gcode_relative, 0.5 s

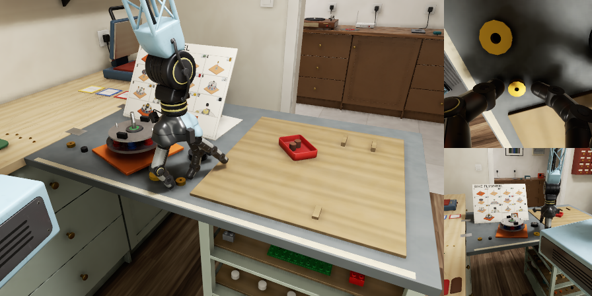R 556 -112 23, 0 1 -100, 85 -53 0, 37, tips 0 -31 176, 30 124 157, 0 29 178, -30 124 157. Camera -69 -413 474, 84 25 -48, 28 -96 -2

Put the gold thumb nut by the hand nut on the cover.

G91 G1 X0.3 Y0.0 Z2.0 A0.0 B0.0 C0.0 S19.5
M100 (thumb) 0.0 10.4 -0.1
M100 (middle) 0.0 -11.7 -0.5
